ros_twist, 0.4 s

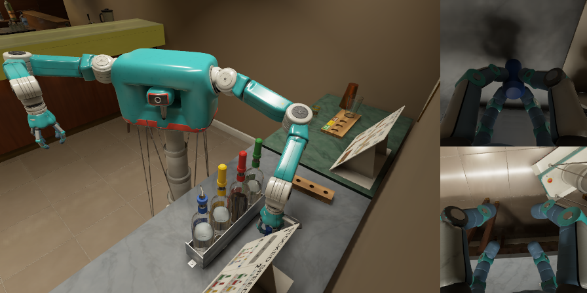R 369 -339 269, 0 1 -100, -18 98 1, 56, tips 0 -35 123, 34 0 123, 0 35 123, -35 0 123. L 426 515 50, -1 0 -100, 95 32 -1, 20, tips 0 16 123, 17 0 123, 0 -17 123, -17 0 123. Base. Camera 985 440 814, -79 -16 -59, -21 98 2

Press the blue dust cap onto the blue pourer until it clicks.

right_twist: {linear: {x: 0.000, y: 0.000, z: 0.000}, angular: {x: 0.00, y: 0.00, z: 0.00}}
right_gripper: {position: 0.056}
right_thumb: {thumb_x: 0.000, thumb_y: 0.000, thumb_z: 0.000}
right_index: {index_x: 0.000, index_y: 0.000, index_z: 0.000}
right_middle: {middle_x: 0.000, middle_y: 0.000, middle_z: 0.000}
right_ring: {ring_x: 0.000, ring_y: 0.000, ring_z: 0.000}
left_twist: {linear: {x: 0.004, y: -0.003, z: 0.108}, angular: {x: 0.00, y: 0.00, z: 0.00}}
left_gripper: {position: 0.003}
left_thumb: {thumb_x: 0.000, thumb_y: -0.036, thumb_z: -0.028}
left_index: {index_x: -0.049, index_y: 0.000, index_z: -0.043}
left_middle: {middle_x: 0.000, middle_y: 0.049, middle_z: -0.044}
left_ring: {ring_x: 0.047, ring_y: 0.000, ring_z: -0.045}
cmd_vel: {linear: {x: 0.000, y: 0.000}, angular: {z: 0.000}}
